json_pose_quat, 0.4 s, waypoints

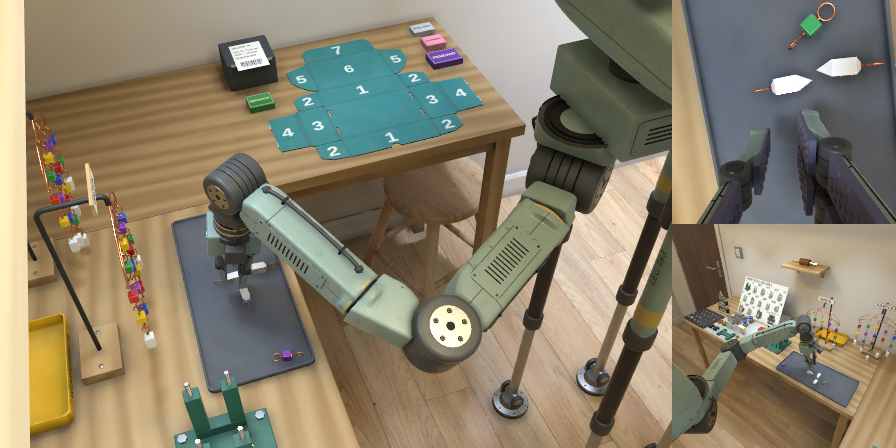R 777 -115 72, 12 -20 -97, -98 15 -15, 19. Base. Camera 813 715 983, -19 -68 -71, -95 30 -4
{"arm": {"position": [0.777, -0.115, 0.072], "rotation": [0.021, 0.640, -0.759, 0.117], "gripper": 0.019}, "base": [0.000, 0.000, 0.000]}

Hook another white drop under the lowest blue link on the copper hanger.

{"arm": {"position": [0.764, -0.111, 0.055], "rotation": [0.071, 0.726, -0.680, 0.075]}}
